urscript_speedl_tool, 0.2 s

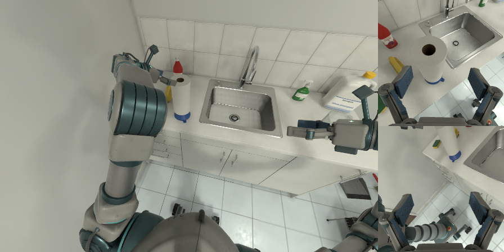R 301 332 247, -66 52 54, 75 39 53, 96. L -96 397 581, 62 58 53, 66 -1 -75, 96. Base. Camera 755, 0 80 60, 100 0 0

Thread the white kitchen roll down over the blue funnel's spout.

halt
